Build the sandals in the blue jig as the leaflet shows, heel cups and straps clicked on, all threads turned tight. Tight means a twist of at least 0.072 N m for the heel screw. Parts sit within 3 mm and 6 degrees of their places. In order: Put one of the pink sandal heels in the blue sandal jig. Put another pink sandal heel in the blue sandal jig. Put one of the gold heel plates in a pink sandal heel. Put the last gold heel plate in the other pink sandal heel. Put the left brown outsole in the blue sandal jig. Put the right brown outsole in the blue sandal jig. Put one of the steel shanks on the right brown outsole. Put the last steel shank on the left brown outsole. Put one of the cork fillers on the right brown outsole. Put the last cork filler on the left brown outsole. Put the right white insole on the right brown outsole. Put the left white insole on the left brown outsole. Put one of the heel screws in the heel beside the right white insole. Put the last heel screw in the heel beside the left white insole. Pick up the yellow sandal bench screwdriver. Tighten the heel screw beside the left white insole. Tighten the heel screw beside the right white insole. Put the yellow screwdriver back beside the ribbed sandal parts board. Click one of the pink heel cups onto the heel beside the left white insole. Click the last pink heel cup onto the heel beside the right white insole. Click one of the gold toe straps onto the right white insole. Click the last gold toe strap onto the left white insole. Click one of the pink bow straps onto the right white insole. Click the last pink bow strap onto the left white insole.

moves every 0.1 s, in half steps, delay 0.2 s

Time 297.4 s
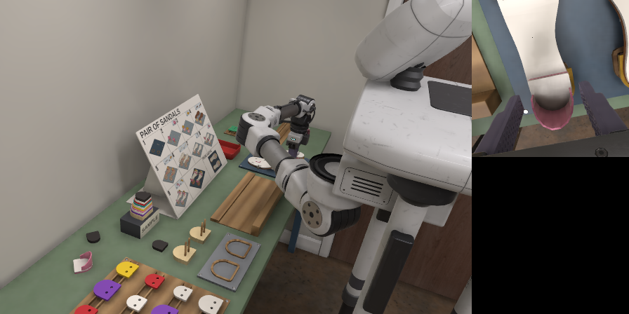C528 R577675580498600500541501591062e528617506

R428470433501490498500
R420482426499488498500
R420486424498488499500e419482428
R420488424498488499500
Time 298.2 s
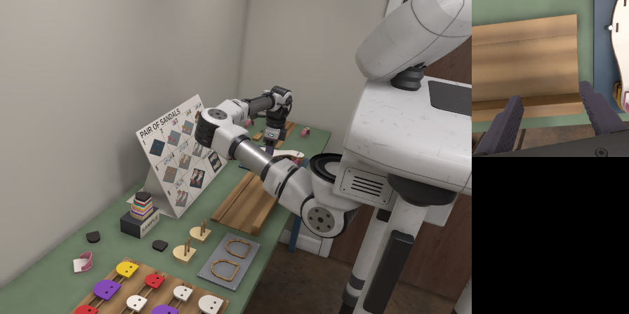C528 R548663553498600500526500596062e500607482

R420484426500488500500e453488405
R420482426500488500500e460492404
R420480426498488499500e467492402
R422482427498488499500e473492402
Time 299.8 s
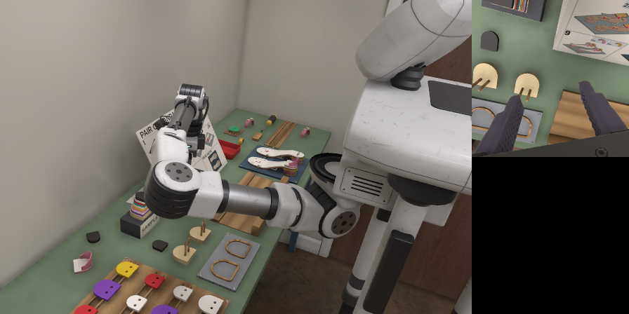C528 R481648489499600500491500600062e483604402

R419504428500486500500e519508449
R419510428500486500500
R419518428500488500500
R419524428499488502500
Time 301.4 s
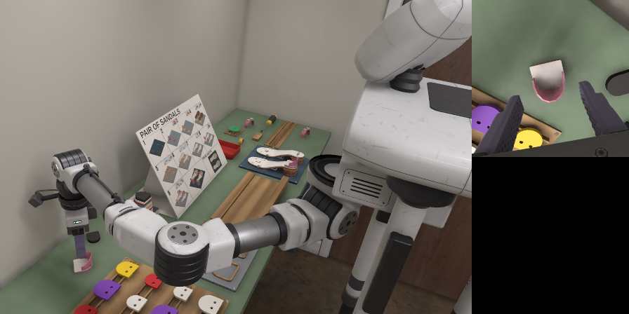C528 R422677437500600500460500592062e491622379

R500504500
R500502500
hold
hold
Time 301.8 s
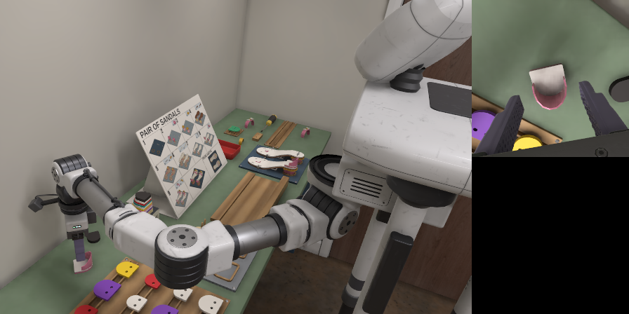C528 R422679437499600500460499592062e491624379

R502510499
R502520499502498501500
R502534499
R502542499
R501542498
R500536500e499512502
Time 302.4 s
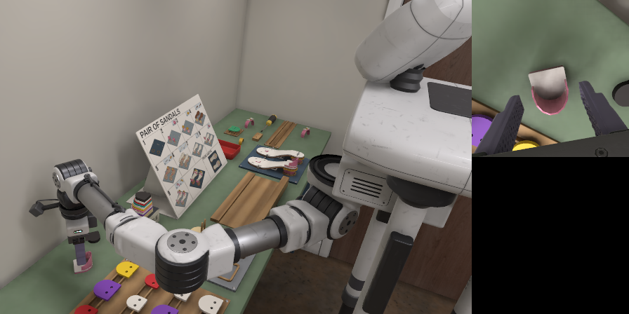C528 R422684437499600501460499591062e492628379

R500524500
R500516500
R500510500
hold
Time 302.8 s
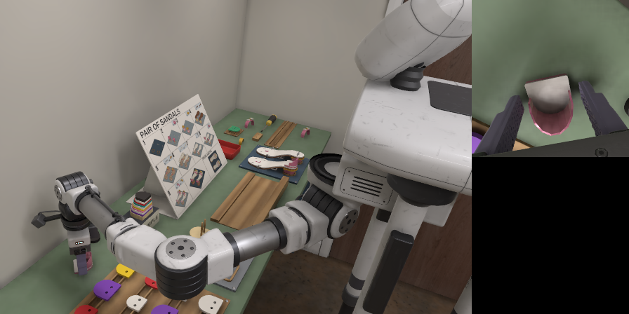C528 R422690437499600501460499591062e492630379

hold
hold
R500500500500500500476
hold
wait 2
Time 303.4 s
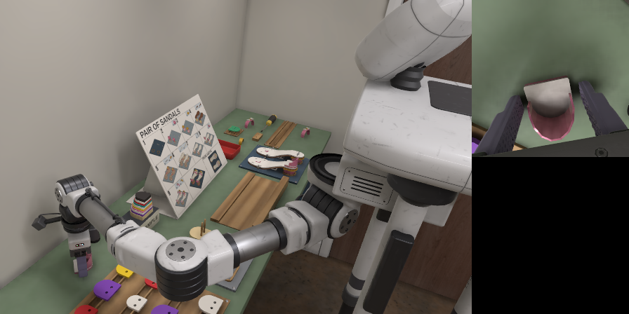C528 R422692437499600501460499591062e492631379

hold
hold
R500494500
R500484500
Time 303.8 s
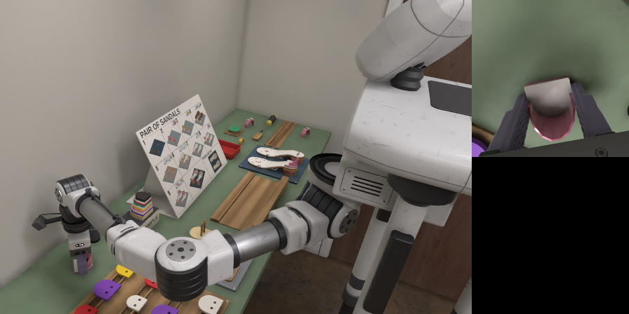C528 R422692437499600501460499591046e492631379

R500466500500500500490
R500446500
R502426499e501462496
R507412496
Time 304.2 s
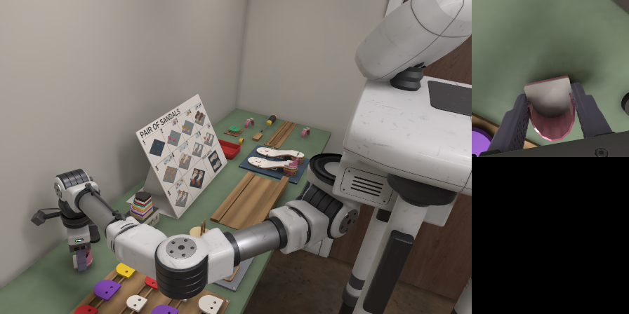C528 R422687437499600501460498591046e492629379

R529420488
R559444478e533472453
R581470468e549482435
R590488464e556496431
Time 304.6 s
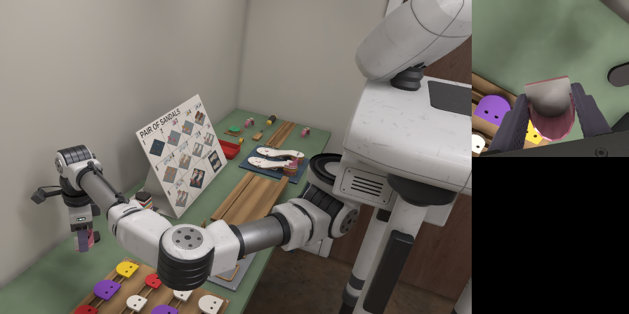C528 R427670435498600501460498591045e493621376

R588498466e556500437
R578502471
R561500477
R540500485
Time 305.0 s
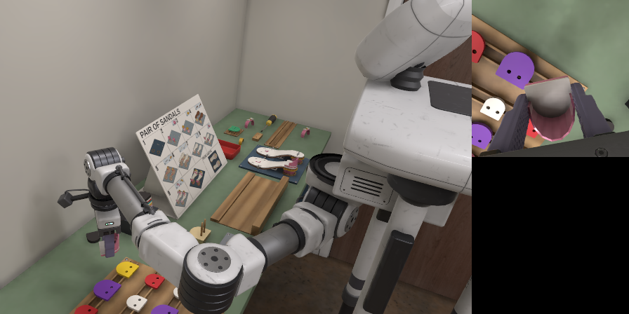C528 R445668428498600501460499592045e504619363

R521502492
hold
R502500501
hold
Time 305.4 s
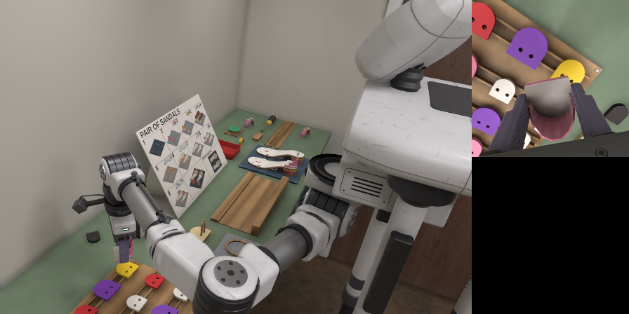C528 R452668425499600501460499592045e510620357

R500500500
hold
B500498500
B499495500
B499492500
B499490500
B499488500
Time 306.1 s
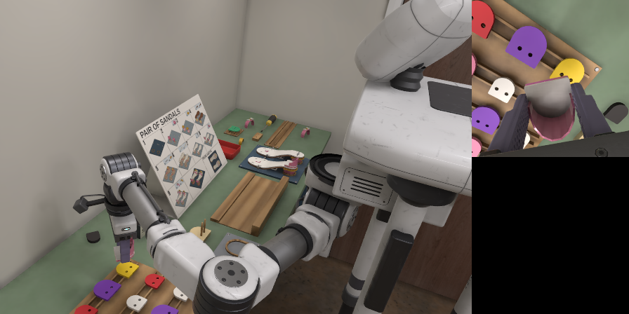C528 R453668426499600501460499591045e511620357

B498485500
B498482500
B497480500
B497478500
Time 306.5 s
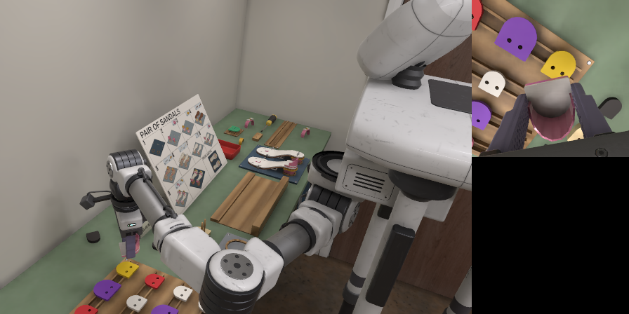C528 R455668430499600501460499591045e514620362

B497476500
B497474500
B497472500
B496469500
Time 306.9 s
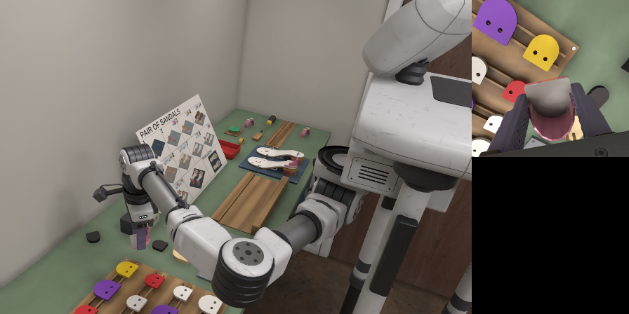C528 R460668438499600501460499591045e518620370

B496467500
B496466500
B496465501
B495463501
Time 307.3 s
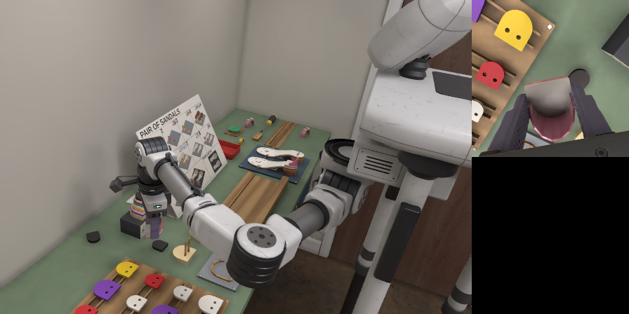C528 R467668449499600501460499591045e525620381

B495461500
B495459500
B495458500
B494457500
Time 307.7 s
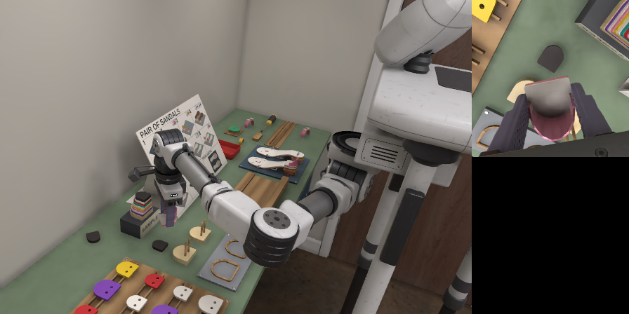C528 R475668463499600501460499591045e533620395

B494456500
B494455500
B495455500
B495454500
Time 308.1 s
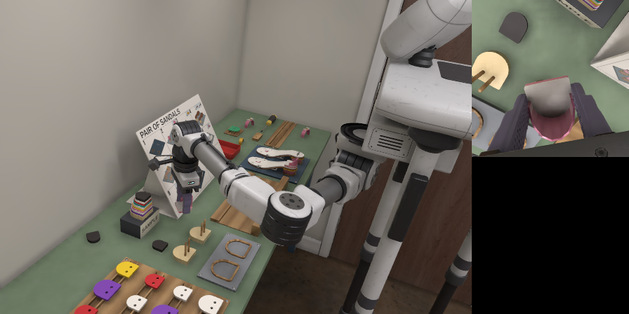C528 R484668479499600501460499591045e542620410

B494453500
B494453500
B494453500
B494453501
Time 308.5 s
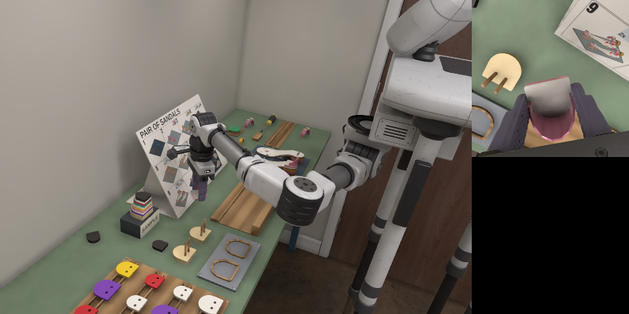C528 R494668496499600501460499591045e552620428

B494453501
B494453500
B494453500
B495454500
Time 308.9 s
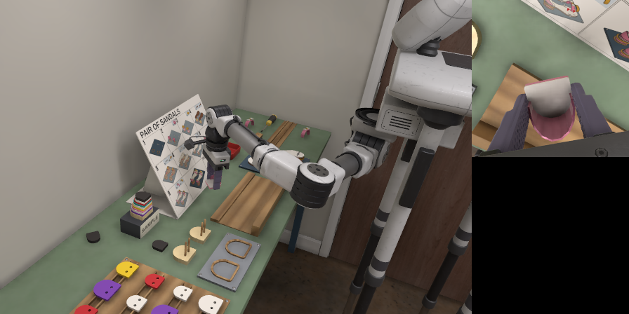C528 R504668513499600501459499591045e562620445

B495455500
B495455500
B494456500
B494457500
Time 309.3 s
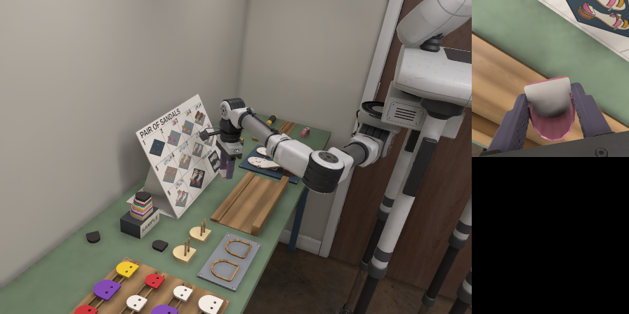C528 R514668530499600501459499591045e572620462

B495459500
B495460500
B495461500
B495462500
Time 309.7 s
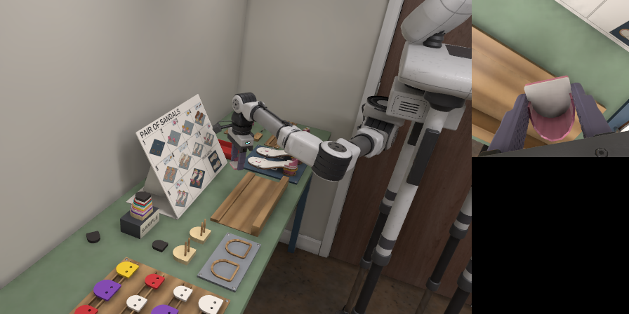C528 R523668546499600501459499591045e581620478

B496464500
B496466500
B496468501
B496470501
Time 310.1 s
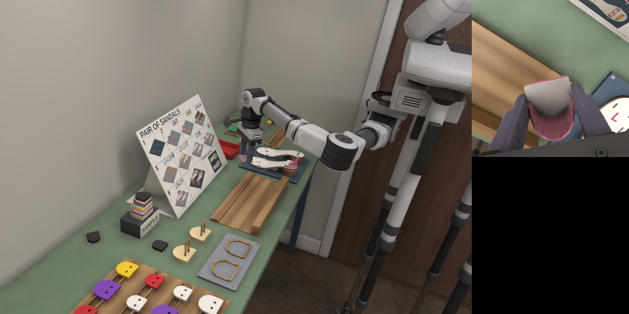C528 R531668561499600501459499591045e589620492

B497472500
B497473500
B497475500
B497478500
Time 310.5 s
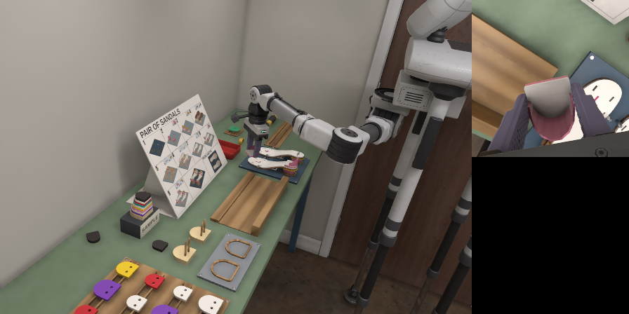C528 R538668572499600501459499591045e596620503

B497481500
B498483500
B498485500
B499488500
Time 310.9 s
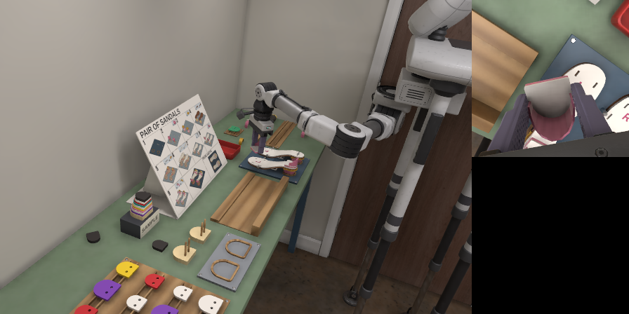C528 R542668580499600501459499591045e601620512

B499491500
B499493500
B499495500
hold
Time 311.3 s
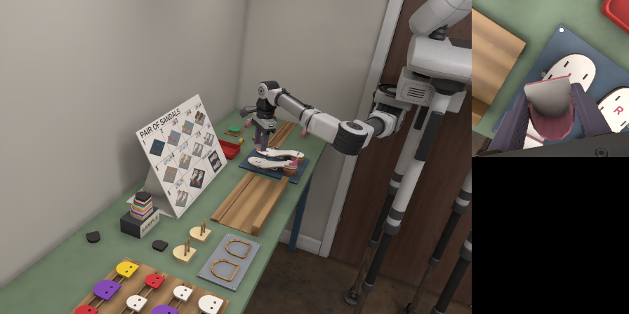C528 R545668585499600501459499591045e603620517

hold
hold
R504492501500504500500
R511486505500510500500
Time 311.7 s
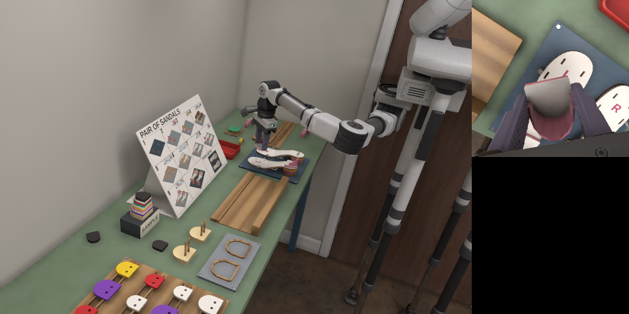C528 R546668586499600501459499591045e604620518

R531490515500518500500
R551496526500526500500
R562500531500532500500
R565502534500536500500
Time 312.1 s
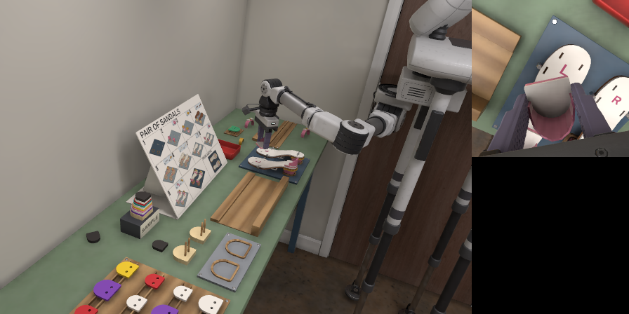C528 R549666587499600501466499594045e605620517

R565504534500538500500e502502499
R565502534501538498500e503496497
R565502534501538498500
R565502534500536500500
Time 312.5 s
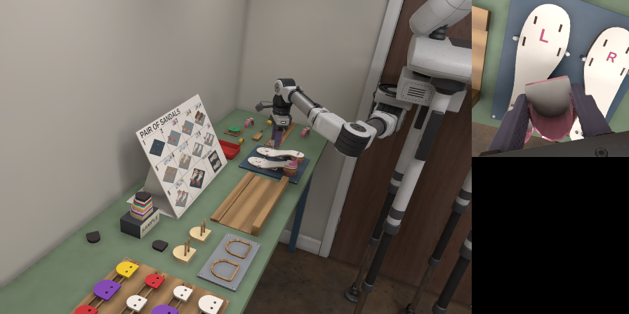C528 R562667594498600500491499600045e606621516

R565504534500536500500
R566504532501536498500
R562508531501536498500
R556516529500534500500
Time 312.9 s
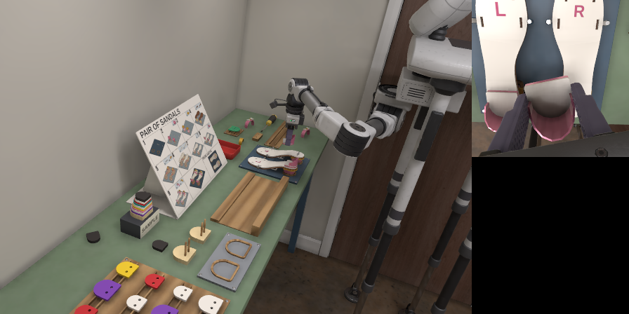C528 R576667602498600501518500598045e605621517

R538532520500522500500
R518542510
R506538502500502500500e502514499
R502528501
